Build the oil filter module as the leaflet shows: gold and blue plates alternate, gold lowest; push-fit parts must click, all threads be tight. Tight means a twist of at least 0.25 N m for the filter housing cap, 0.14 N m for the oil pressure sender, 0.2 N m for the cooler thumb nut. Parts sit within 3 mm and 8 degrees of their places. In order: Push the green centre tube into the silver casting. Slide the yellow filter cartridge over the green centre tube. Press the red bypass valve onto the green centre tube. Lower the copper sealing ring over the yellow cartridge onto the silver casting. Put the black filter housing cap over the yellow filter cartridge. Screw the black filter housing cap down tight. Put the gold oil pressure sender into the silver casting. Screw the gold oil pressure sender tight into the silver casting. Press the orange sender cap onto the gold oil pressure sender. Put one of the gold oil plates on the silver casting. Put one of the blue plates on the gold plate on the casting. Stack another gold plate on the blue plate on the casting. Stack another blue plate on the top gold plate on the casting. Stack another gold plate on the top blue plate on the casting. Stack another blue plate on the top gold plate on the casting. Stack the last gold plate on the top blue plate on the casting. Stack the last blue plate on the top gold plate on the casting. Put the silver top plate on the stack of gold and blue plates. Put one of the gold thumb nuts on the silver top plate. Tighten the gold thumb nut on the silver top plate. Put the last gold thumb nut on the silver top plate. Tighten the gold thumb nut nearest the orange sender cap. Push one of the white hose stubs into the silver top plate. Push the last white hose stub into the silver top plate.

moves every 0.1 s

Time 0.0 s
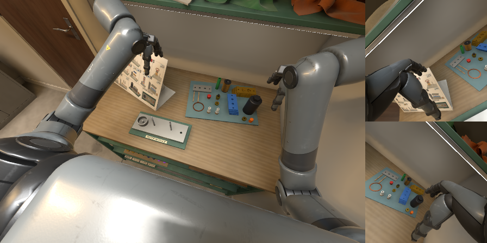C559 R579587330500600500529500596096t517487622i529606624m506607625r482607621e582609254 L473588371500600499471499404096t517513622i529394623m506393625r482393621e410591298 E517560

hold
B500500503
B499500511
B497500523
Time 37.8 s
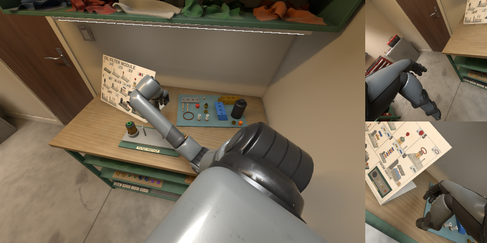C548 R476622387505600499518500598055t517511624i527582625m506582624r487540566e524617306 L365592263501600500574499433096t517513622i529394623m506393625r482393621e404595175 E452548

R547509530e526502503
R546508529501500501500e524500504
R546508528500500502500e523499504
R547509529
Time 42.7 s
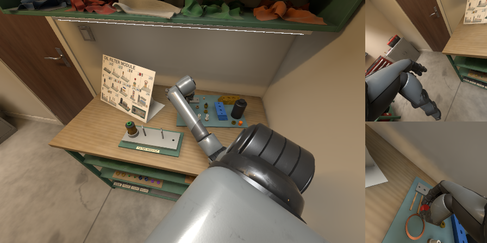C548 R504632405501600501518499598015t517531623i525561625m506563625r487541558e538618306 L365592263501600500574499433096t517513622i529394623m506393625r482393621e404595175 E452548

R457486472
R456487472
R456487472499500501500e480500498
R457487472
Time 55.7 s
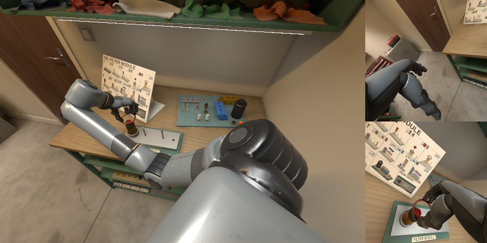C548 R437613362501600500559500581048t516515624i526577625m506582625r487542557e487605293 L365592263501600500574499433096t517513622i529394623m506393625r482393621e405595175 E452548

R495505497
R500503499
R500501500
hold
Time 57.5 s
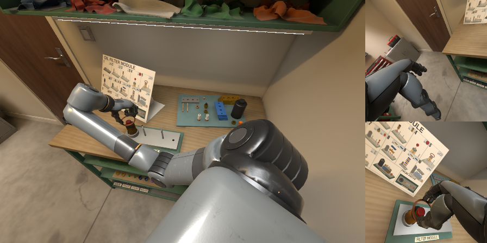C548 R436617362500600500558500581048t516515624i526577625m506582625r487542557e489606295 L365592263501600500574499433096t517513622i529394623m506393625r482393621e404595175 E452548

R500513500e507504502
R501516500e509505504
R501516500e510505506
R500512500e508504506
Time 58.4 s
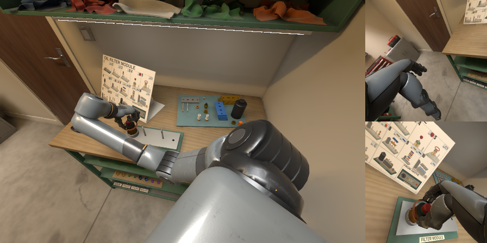C548 R437625362500600500558500581048t516515624i526577625m506582625r487542557e494608298 L365592263501600500574499433096t517513622i529394623m506393625r482393621e404595175 E452548

R500508500e504502503
R500517500e509504506
R501525500e513505509
R501528500e513505506
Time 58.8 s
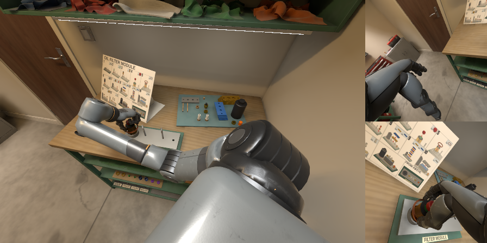C548 R437632362500600500558500581048t516515624i526577625m506582625r487542557e497610300 L365592263501600500574499433096t517513622i529394623m506393625r482393621e404595175 E452548

R501522500
R500513499
R500506499
hold
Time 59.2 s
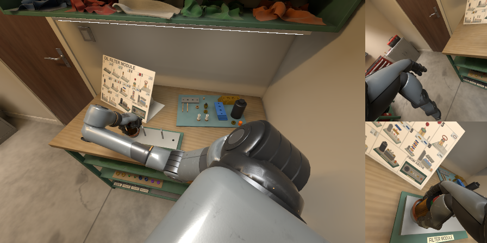C548 R436637363499600500558500581048t516516624i526578625m506582625r487542557e499611301 L365592263501600500574499433096t517513622i529394623m506393625r482393621e404595176 E452548

hold
R500503500
R500500500
R500498500
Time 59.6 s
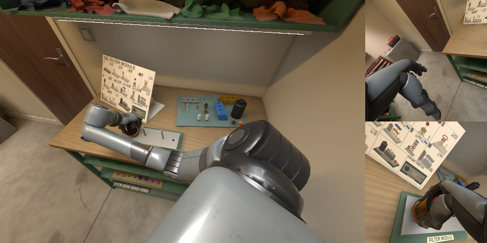C548 R437637362499600500558501581048t516515624i526577625m506582625r487542557e499611301 L365592263501600500574499433096t517513622i529394623m506393625r482393621e404595175 E452548

R499496499
R498496499
R498497499
R499499499
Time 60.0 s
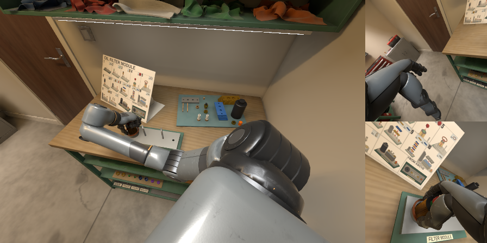C548 R436636362500600500558500581048t516515624i526577625m506582625r487542557e498610301 L365592263501600500574499433096t517513622i529394623m506393625r482393621e404595175 E452548

hold
hold
R501502500
R500503499
R500503499
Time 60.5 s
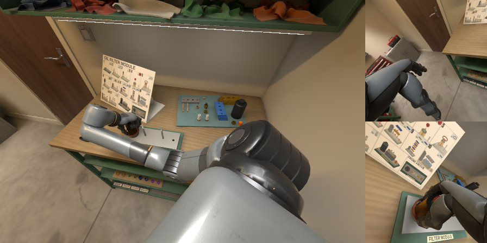C548 R436637362500600500558500581048t516515624i526577625m506582625r487542557e498611300 L365592263501600500574499433096t517513622i529394623m506393625r482393621e404595175 E452548

R500502499
R500502500
hold
R500503501
hold
R501503501
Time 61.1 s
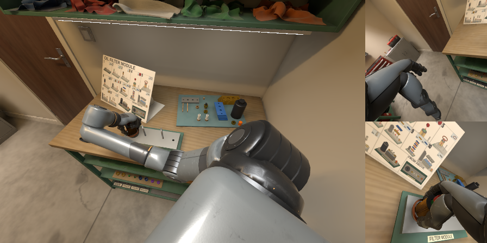C548 R436637362500600500558500581048t516515624i526577625m506581625r487542557e498611301 L365592263501600500574499433096t517513622i529394623m506393625r482393621e404595175 E452548

R501504500
R501505500
R500506500
hold
R500507500
hold
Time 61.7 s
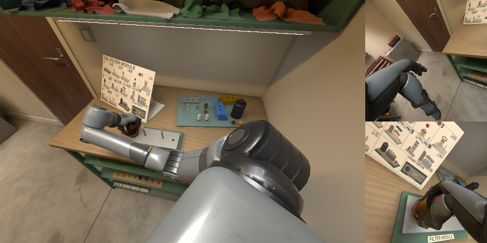C548 R436637362500600501558499581048t516515624i526577625m506582625r487542557e498611301 L365592263501600500574499433096t517513622i529394623m506393625r482393621e404595176 E452548

hold
R501504500
R501502500
R501501501
R502501501499500500500
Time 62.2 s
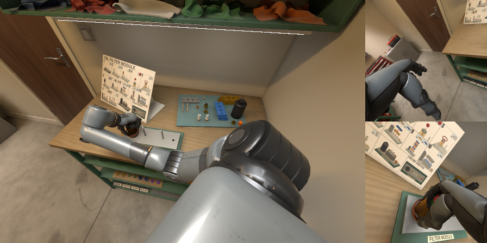C548 R436637362500600501558500581048t516515624i526577625m506581625r487542557e499611300 L365592263501600500574499433096t517513622i529394623m506393625r482393621e404595175 E452548

R502502501
R501503501
R501504501
hold
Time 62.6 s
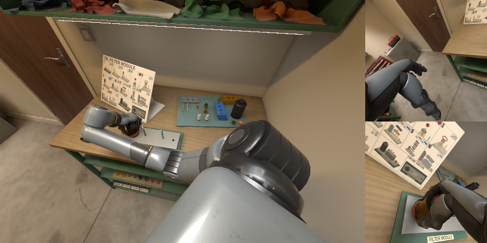C548 R436637362500600501558499581048t516515624i526577625m506581625r487542557e499611301 L365592263501600500574499433096t517513622i529394623m506393625r482393621e404595176 E452548

hold
R500505501
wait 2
R500505500
hold
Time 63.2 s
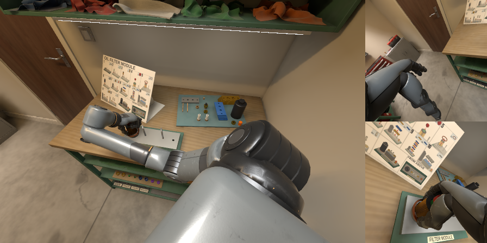C548 R436637362500600501558499581048t516515624i526577625m506581625r487542557e499611301 L365592263501600500574499433096t517513622i529394623m506393625r482393621e404595176 E452548

R500506500
R500507501
hold
R501508501
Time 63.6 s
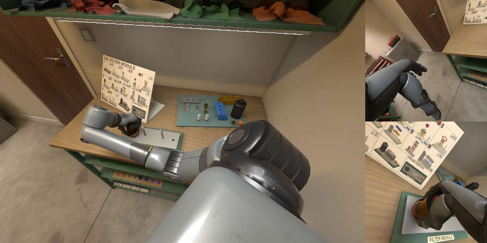C548 R436637362500600502558499581048t516515624i526577625m506581625r487542557e498611301 L365592263501600500574500433096t517513622i529394623m506393625r482393621e404595176 E452548

hold
hold
R500505501
R500502501
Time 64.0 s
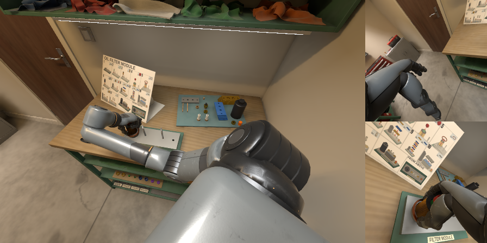C548 R436637362500600501558499581048t516515624i526577625m506581625r487542557e499611301 L365592263501600500574499433096t517513622i529394623m506393625r482393621e404595176 E452548

R500499501
R500497500
hold
hold
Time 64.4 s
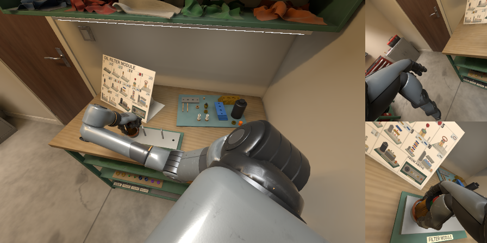C548 R436636362500600500558500581048t516515624i526577625m506581625r487542557e499611300 L365592263501600500574499433096t517513622i529394623m506393625r482393621e404595175 E452548

hold
hold
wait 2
R499501500
R499502500
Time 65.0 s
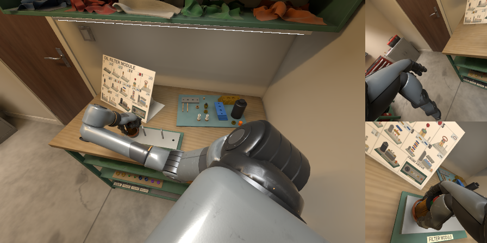C548 R436637362500600500558500581048t516515624i526577625m506581625r487542557e498611300 L365592263501600500574499433096t517513622i529394623m506393625r482393621e404595175 E452548

hold
R501501501
hold
R500501500
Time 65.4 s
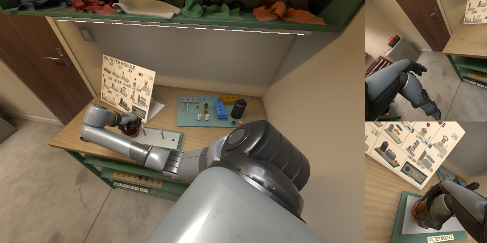C548 R436637362500600500558500581048t516515624i526577625m506581625r487542557e498611300 L365592263501600500574499433096t517513622i529394623m506393625r482393621e404595175 E452548

R499500499
hold
R500500499
R501500499
R501500500
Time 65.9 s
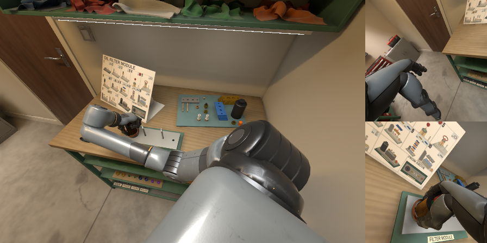C548 R436637362500600500558500581048t516515624i526577625m506581625r487542557e499611300 L365592263501600500574499433096t517513622i529394623m506393625r482393621e404595175 E452548

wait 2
R500500501
R499500500
hold
R499500499
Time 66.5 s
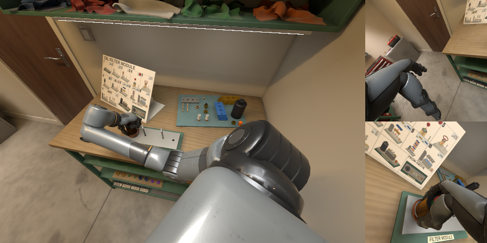C548 R436637362500600500558500581048t516515624i526577625m506581625r487542557e498611300 L365592263501600500574499433096t517513622i529394623m506393625r482393621e404595175 E452548

R500500499
hold
R501500499
hold
R500501500
R500502500
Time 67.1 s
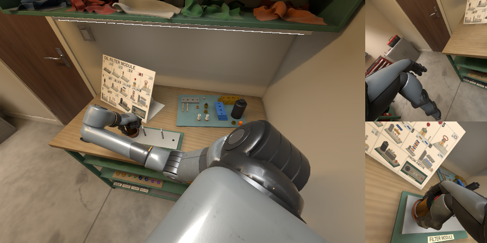C548 R436637362500600500558500581048t516515624i526577625m506581625r487542557e499611300 L365592263501600500574499433096t517513622i529394623m506393625r482393621e404595175 E452548

R500502500
hold
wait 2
Rm500491498r500501500
R500499500t501512499i500496499m500495499r500500502
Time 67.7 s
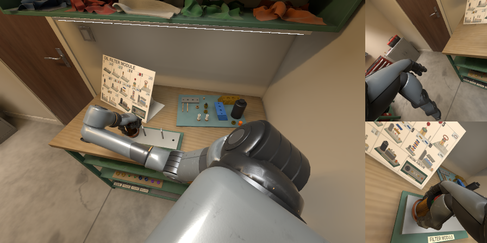C548 R436638362500600500558500581048t516515624i526577625m506581625r486542557e498611300 L365592263501600500574499433096t517513622i529394623m506393625r482393621e404595175 E452548

R500496500t501499500i501505500m500502500r500499504
R500493500t500490500i501511500m500507500r500497507
R500491500t500488500i501512500m500508500r500498508
R500492500i501507500m500506500
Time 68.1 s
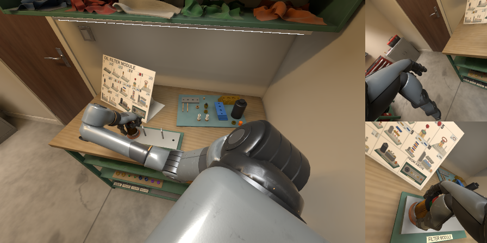C548 R436635362500600500558500581063t517508624i527587625m506587625r487540564e498610300 L365592263501600500574499433096t517513622i529394623m506393625r482393621e404595175 E452548

R500495500t500496500m500502500
hold
hold
hold
R501493500500499500500t500494500i501506500m500506500
